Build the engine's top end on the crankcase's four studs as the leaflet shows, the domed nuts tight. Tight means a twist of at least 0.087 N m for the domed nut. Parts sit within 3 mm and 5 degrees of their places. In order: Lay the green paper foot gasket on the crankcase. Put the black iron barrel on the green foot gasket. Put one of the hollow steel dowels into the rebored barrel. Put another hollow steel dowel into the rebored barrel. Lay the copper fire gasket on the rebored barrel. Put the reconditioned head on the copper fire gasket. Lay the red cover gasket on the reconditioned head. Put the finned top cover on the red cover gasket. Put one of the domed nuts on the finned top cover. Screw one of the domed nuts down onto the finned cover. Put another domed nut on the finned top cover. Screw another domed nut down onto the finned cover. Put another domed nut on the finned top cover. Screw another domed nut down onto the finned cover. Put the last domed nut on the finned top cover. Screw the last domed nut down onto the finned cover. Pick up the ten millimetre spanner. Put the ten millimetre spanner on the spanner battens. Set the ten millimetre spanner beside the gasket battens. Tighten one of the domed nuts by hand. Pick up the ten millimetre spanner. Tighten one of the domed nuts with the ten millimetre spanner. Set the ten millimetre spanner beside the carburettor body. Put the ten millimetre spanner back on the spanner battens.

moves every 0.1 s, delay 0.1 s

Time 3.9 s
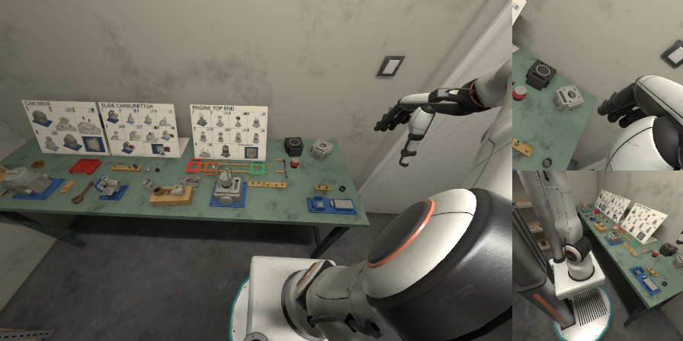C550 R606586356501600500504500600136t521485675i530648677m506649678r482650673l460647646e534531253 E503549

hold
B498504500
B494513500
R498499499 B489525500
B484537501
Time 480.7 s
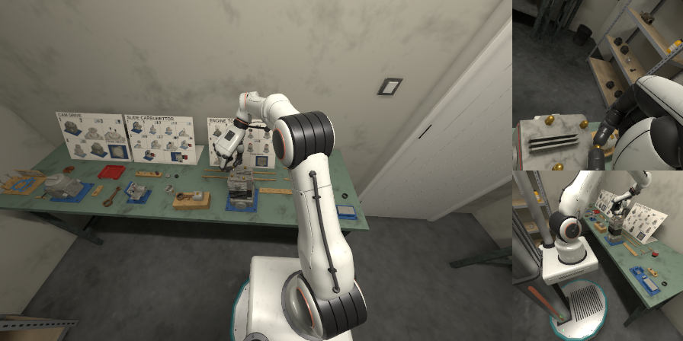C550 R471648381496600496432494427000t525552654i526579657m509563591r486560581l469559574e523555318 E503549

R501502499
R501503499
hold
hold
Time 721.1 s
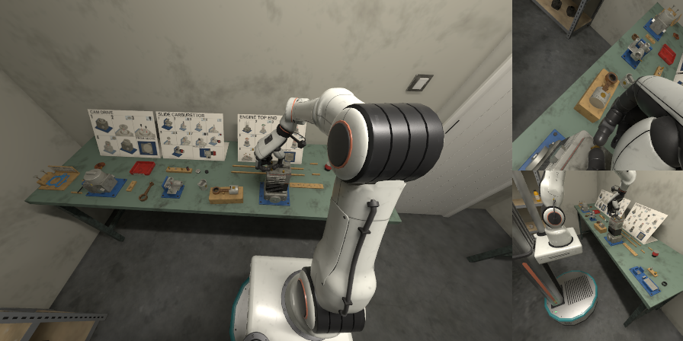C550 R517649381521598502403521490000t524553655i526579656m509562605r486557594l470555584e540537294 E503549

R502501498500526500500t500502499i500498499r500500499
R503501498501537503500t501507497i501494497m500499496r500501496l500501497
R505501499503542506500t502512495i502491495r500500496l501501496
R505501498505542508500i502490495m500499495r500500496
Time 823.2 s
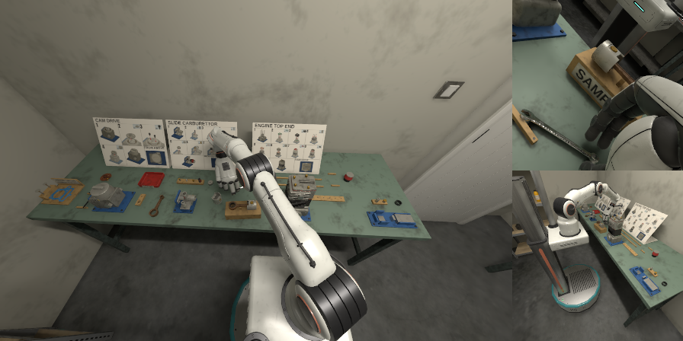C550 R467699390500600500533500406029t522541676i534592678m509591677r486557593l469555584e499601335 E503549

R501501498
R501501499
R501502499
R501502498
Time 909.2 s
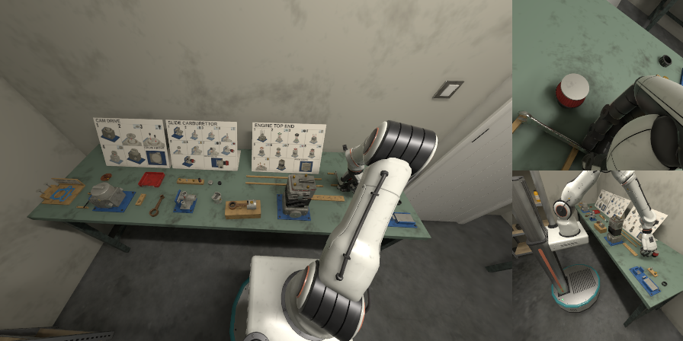C550 R623702394471596508596529498003t521552677i533576677m508577677r486561580l469559573e573561318 E503549

R500499498t500491500i501512501m500512501r500499502l500499502
Rt500486500i500515500m500517500r500500505l500499505
R500498499t500486500i501522500m500523500r500499506l500498504
Rt500492500i501522500m501520500r500499504l501496505
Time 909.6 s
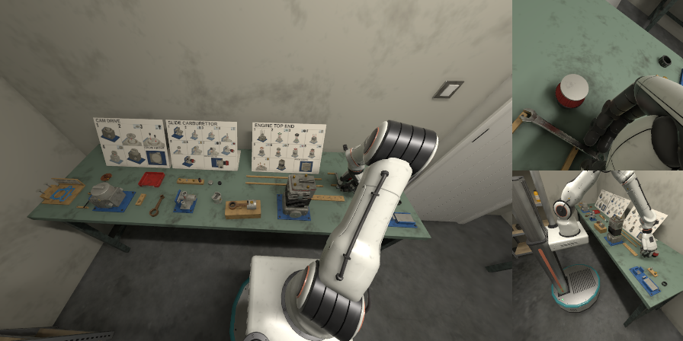C550 R623701393471596508596529498023t521542676i533586677m508588676r486560584l469558577e573561317 E503549

Ri501519500m501516501r500496506l501497505
R499500498i501514501m501510502r500498507
Ri501509502r500498505
Ri501504502m500504503r500500503l501501502
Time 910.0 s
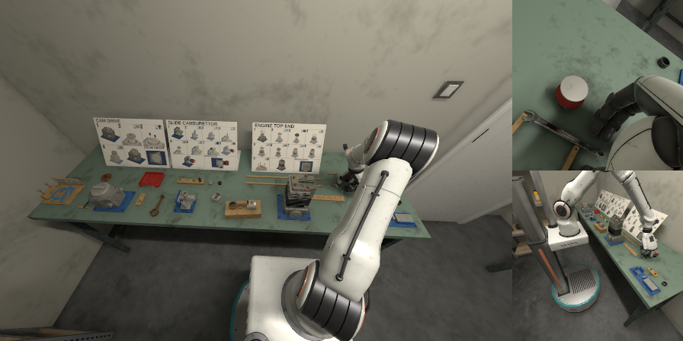C550 R623700394472596508596528498045t521537677i533603676m509603676r486557592l469554582e573560317 E503549

R500502498m500502503
Ri501502502m500500503l501501502
Ri501500502m500499503
Ri501499502m500499502
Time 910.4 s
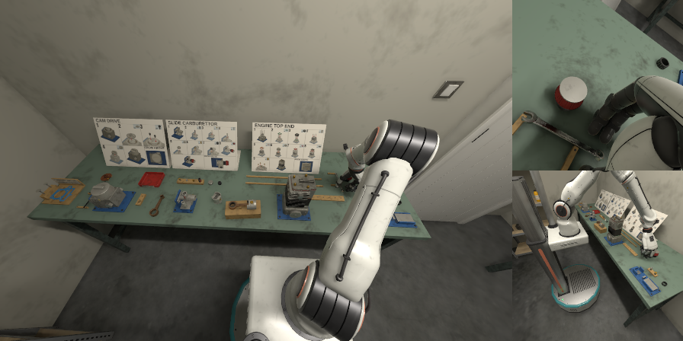C550 R623700394472596508596528498044t521537677i534602678m509601678r486557593l470555584e573560317 E503549

Ri501499501m500499502
R497502499i500498501m500499501
R498495499i500498500m500499501
R499486498i500497500m500499500
R502476497i500497499m500498499
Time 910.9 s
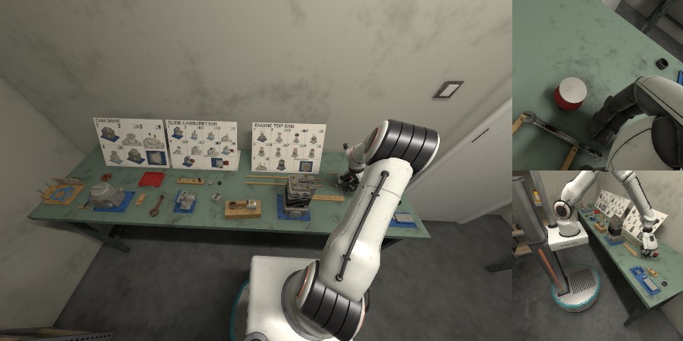C550 R623699393472596507596528498041t521537677i534599679m509599680r486557594l470555584e573560317 E503549

R504470496500500500500m500498498
R505464491m500498499
R506459486
R507455483
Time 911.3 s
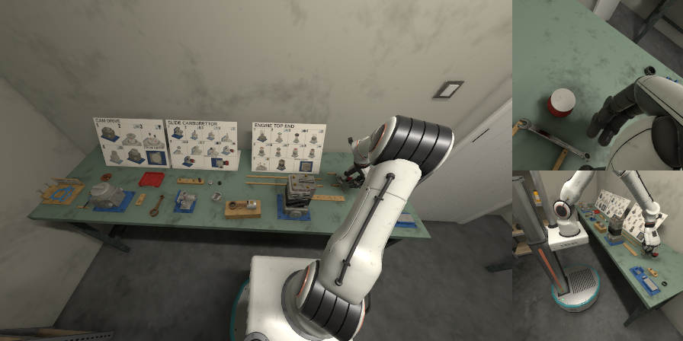C550 R625687391472596508596528498039t521537677i534596678m509597678r486557594l470555584e570553311 E503549

R507455483
R507457483
R506462484
R505469487
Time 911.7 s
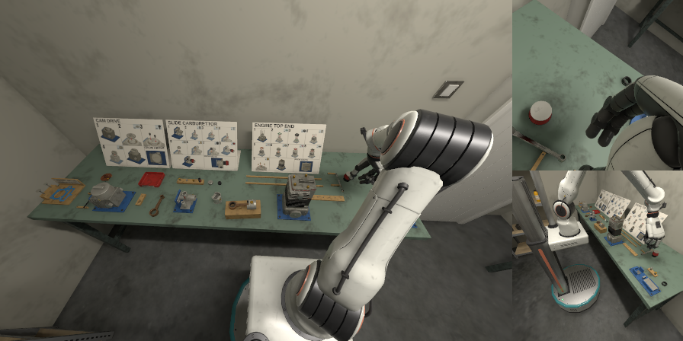C550 R628668385472596508596528498038t521537677i534596678m509596678r486557594l470555584e567545300 E503549

R503478490
R501488495
hold
hold
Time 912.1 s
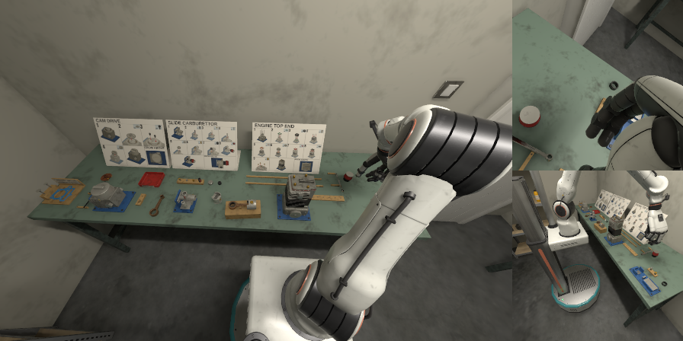C550 R630658381472596508596528498038t521537677i534596678m509596678r486557594l470555584e565541294 E503549

hold
hold
hold
hold
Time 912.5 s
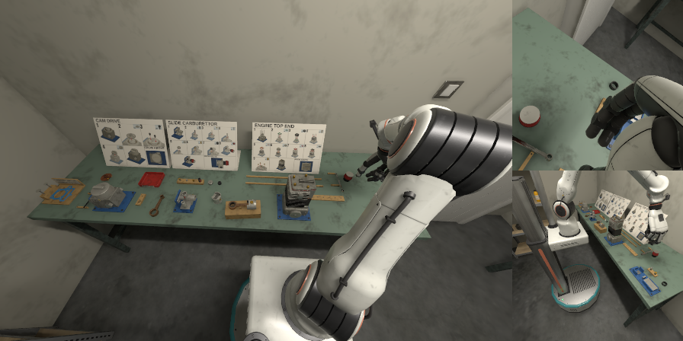C550 R630658381472596507596529498038t521537677i534596678m509596678r486557594l470555584e565541295 E503549

hold
hold
hold
hold
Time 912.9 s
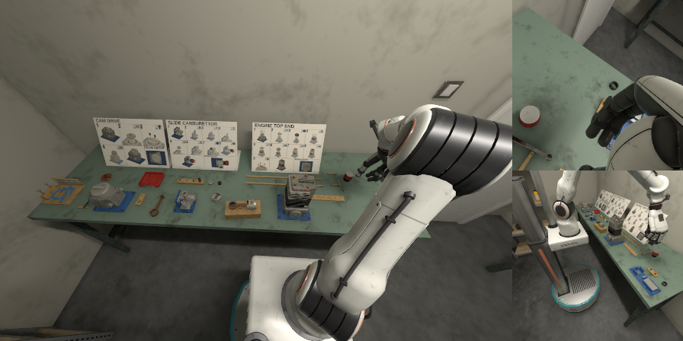C550 R630658381472596507596529498038t521537677i534596678m509596678r486557594l470555584e565541295 E503549

hold
hold
hold
hold
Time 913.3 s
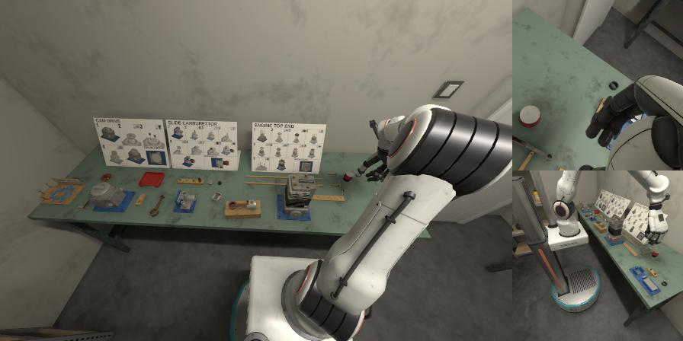C550 R630658381472596507596529498038t521537677i534596678m509596678r486557594l470555584e565541295 E503549

done
